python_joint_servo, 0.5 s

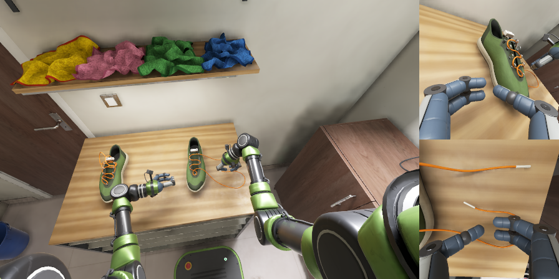R joints 3 11 83 40 -99 85, 523 -175 927, 0 1 -100, 11 -99 -1, 13, tips 0 -16 129, 12 15 131, -12 14 131. L joints 17 -3 81 81 -98 27, 508 123 963, 58 -65 -50, -50 -76 41, 10, tips 0 15 130, 12 -13 130, -12 -13 131. Torso joints 788. Base. Camera 107 -11 1785, 59 -9 -80, -15 -99 0
right.servo_j([0.059, 0.185, 1.446, 0.705, -1.729, 1.478])
right.gripper.move(0.013)
right.move_thumb(0.000, -0.016, 0.129)
right.move_index(0.012, 0.015, 0.131)
right.move_middle(-0.012, 0.014, 0.131)
left.servo_j([0.295, -0.046, 1.407, 1.420, -1.713, 0.465])
left.gripper.move(0.010)
left.move_thumb(0.000, 0.015, 0.130)
left.move_index(0.012, -0.013, 0.130)
left.move_middle(-0.012, -0.013, 0.131)
torso.move(0.788)
base.move(0.000, 0.000, 0.000)

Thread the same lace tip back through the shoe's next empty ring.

right.servo_j([0.062, 0.166, 1.473, 0.707, -1.685, 1.543])
right.move_thumb(0.000, -0.016, 0.130)
right.move_index(0.012, 0.014, 0.131)
right.move_middle(-0.012, 0.015, 0.131)
left.servo_j([0.294, -0.045, 1.406, 1.420, -1.713, 0.465])
left.gripper.move(0.011)
